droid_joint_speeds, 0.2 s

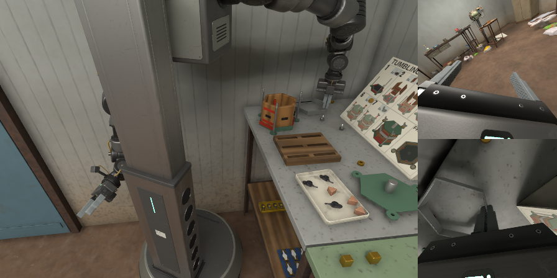R joints 69 40 -106 47 -57 7 -77, 559 -496 888, 0 0 -100, -2 -100 0, 2. L joints -4 -4 137 16 58 39 -159, -284 219 747, -99 -1 -14, 8 77 -63, 110. Torso joints 930. Base. Camera -580 -435 1422, 74 37 -57, 42 -91 -5

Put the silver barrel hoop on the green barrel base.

[0.36, 0.40, 0.16, 0.86, -0.39, -0.30, 0.28, 1.00, 0.00, 0.00, 0.00, 0.00, 0.00, 0.00, 0.00, 0.00, 0.000, 0.000, 0.000, 0.00]
